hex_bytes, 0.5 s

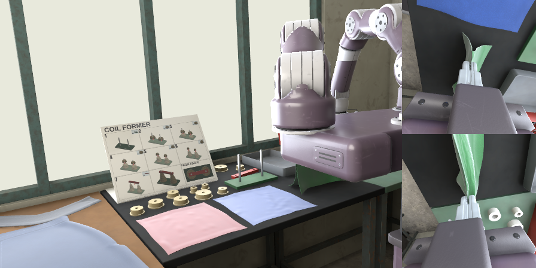R 500 346 1316, 0 100 0, -47 0 88, 3. L 349 345 1236, 1 100 1, -49 -1 87, 2. Base. Camera 460, -1 18 98, 100 7 0

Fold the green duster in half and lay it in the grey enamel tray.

8057FC61E800800800EFA7F780061D800800800FFF800800800
